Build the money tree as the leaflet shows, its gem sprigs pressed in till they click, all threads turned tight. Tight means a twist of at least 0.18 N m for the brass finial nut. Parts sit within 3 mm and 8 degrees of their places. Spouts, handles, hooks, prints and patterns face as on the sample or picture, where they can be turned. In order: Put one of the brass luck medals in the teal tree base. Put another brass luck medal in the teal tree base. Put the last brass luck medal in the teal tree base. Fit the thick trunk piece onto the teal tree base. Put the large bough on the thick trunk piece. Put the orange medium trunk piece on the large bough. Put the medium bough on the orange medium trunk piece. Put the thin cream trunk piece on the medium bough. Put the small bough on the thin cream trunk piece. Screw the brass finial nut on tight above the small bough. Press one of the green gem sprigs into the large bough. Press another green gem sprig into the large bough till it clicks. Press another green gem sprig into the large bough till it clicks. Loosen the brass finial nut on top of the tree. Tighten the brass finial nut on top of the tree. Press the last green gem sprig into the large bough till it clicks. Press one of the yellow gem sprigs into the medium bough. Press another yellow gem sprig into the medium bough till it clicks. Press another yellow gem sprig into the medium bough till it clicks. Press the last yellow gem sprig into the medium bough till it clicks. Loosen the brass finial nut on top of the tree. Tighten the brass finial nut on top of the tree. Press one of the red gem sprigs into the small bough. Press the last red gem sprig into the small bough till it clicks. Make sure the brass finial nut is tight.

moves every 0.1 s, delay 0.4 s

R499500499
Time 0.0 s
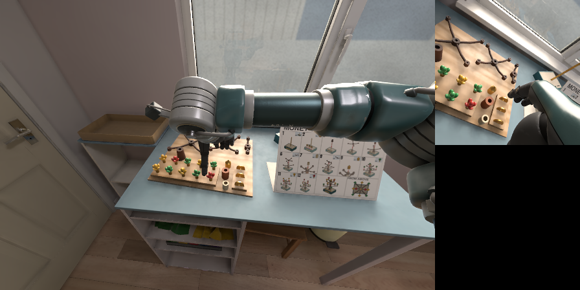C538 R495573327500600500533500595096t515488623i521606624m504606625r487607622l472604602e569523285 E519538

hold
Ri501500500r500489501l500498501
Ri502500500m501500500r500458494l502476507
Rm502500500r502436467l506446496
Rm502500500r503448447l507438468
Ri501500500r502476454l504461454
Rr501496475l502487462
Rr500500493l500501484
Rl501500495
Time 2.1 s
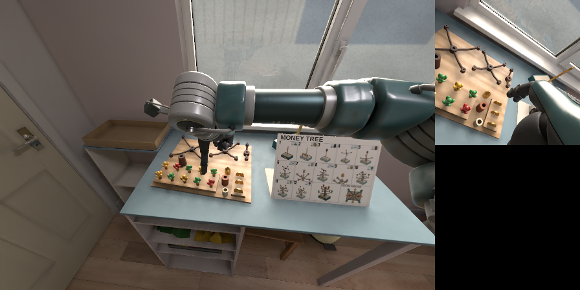C538 R495571327500600500533500595096t515488623i524605624m506606625r490540566l478539560e569523285 E519538

R499485499e500483502
R499492499e500489502
hold
hold
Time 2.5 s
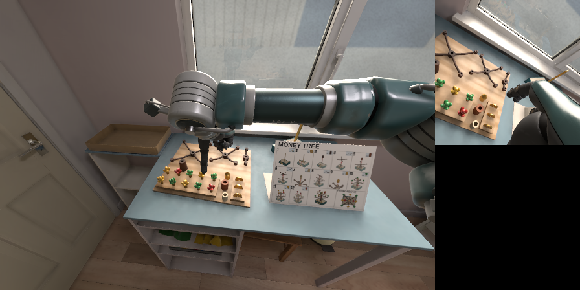C538 R495571327500600500533500595096t515488623i524605624m506606625r490540566l478539560e569523285 E519538

hold
R498499499
hold
B500498502
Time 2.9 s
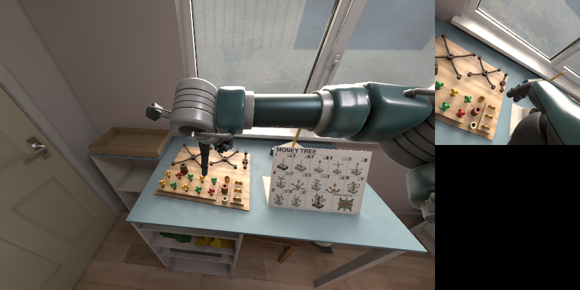C538 R495574327500600500533500594096t515488623i524605624m506606625r490540566l478539560e569524286 E519538

B500494506
B501488511
B501483516
B502477521
B502472526
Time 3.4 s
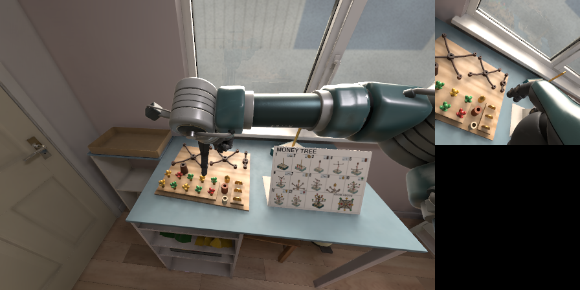C538 R495573327500600500533500595096t515488623i524605624m506606625r490540566l478539560e569524285 E519538

B503467531
B503464535
B504460539
B505456542
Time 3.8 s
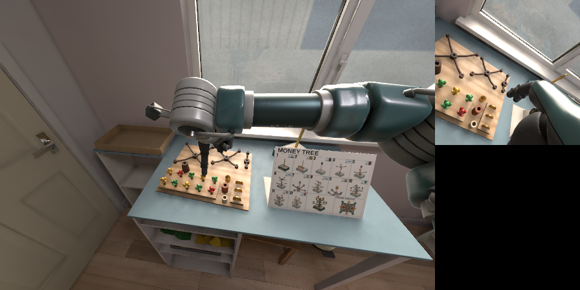C538 R495573327500600500533500595096t515488623i524605624m506606625r490540566l478539560e569524285 E519538

B505452546
B505449549
B505446551
B506444552
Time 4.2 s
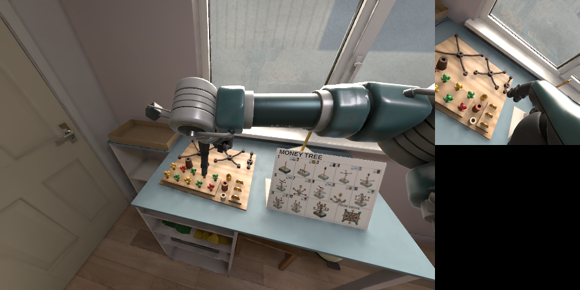C538 R495573327500600500533500595096t515488623i524605624m506606625r490540566l478539560e569524286 E519538

B506443554
B507442555
B507442556
B506442556
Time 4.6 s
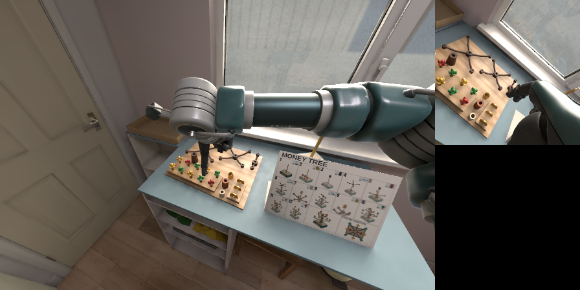C538 R495573327500600500533500595096t515488623i524605624m506606625r490540566l478539560e569524286 E519538

B506443555
B506443554
B506445553
B506447551
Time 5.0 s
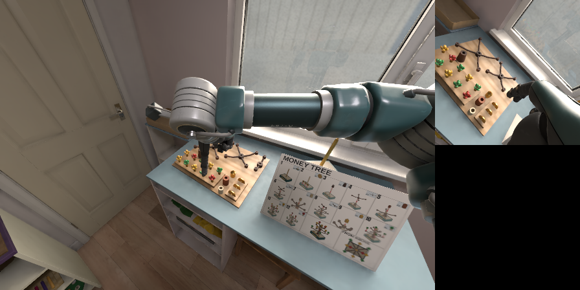C538 R495573327500600500533500595096t515488623i524605624m506606625r490540566l478539560e569524286 E519538

B505449548
B505452546
B504456543
B504460539
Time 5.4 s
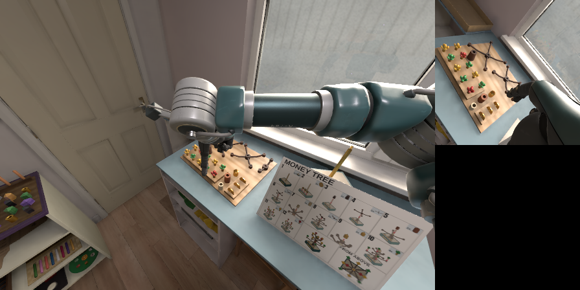C538 R495573327500600500533500595096t515488623i524605624m506606625r490540566l478539560e568524286 E519538

B503464534
B503468530
B502473526
B501478521
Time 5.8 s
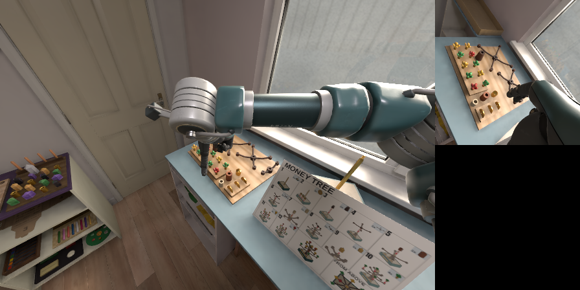C538 R495573327500600500533500595096t515488623i524605624m506606625r490540566l478539560e568524286 E519538

B501483516
B501488511
B501494506
hold
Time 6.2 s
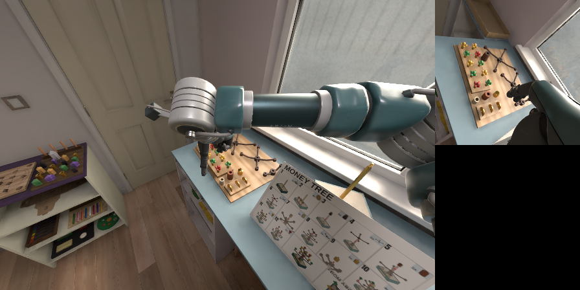C538 R495573327500600500533500595096t515488623i524605624m506606625r490540566l478539560e568524286 E519538

hold
hold
hold
hold
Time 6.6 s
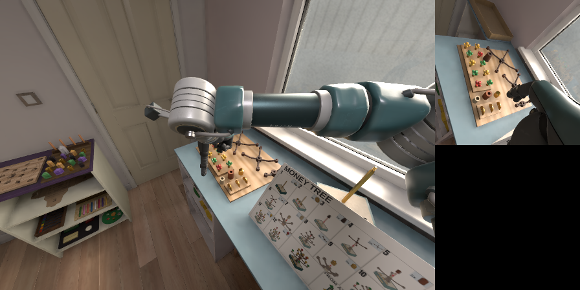C538 R495573327500600500533500595096t515488623i524605624m506606625r490540566l478539560e568524286 E519538

hold
hold
hold
hold
